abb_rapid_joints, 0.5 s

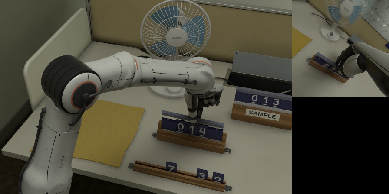R joints 16 14 103 24 42 -67, 671 -73 127, 1 1 -100, 95 30 1, 7, tips 21 49 177, 34 78 178, 10 78 178, -14 61 80, -31 60 72. Torso joints 359. Base. Camera -326 -580 1046, 65 46 -60, 57 -82 -1
MoveAbsJ [15.6,13.6,102.6,23.7,42.2,-67.0], vmax, fine, tool0;
g_MoveTo 7.3;
Set_thumb [20.8,49.1,177.4];
Set_index [34.1,77.8,178.0];
Set_middle [9.6,77.6,177.9];
Set_ring [-14.3,60.6,79.7];
Set_little [-31.1,59.6,72.0];
Set_torso [358.8];
Set_base [0.0,0.0,0.0];

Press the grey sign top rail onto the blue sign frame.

MoveAbsJ [15.0,14.3,102.8,22.9,41.2,-66.5], vmax, fine, tool0;
g_MoveTo 0.0;
Set_thumb [21.0,61.4,174.1];
Set_index [32.2,72.9,176.4];
Set_middle [8.9,70.8,174.9];
Set_ring [-14.8,60.4,79.1];
Set_little [-30.5,59.5,72.0];
